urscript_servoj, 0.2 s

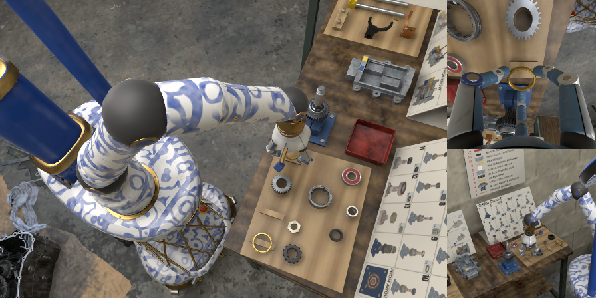R joints -21 29 31 109 -21 42 -98, 376 323 75, 5 6 -100, -95 32 -3, 47, tips 0 -32 146, 27 15 146, -28 16 146. Torso joints 505. Base. Camera 511 -13 919, -32 27 -91, 83 55 -13
servoj([-0.3636, 0.5104, 0.5347, 1.9106, -0.3725, 0.7396, -1.7161])
rq_move(170)
set_thumb([0.000, -0.032, 0.146])
set_index([0.027, 0.015, 0.146])
set_middle([-0.028, 0.016, 0.146])
set_torso([0.505])
set_base([0.000, 0.000, 0.0000])

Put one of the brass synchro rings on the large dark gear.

servoj([-0.3291, 0.3813, 0.5718, 1.9599, -0.3204, 0.6759, -1.6860])
rq_move(196)
set_thumb([0.000, -0.022, 0.143])
set_index([0.014, 0.008, 0.141])
set_middle([-0.015, 0.009, 0.141])
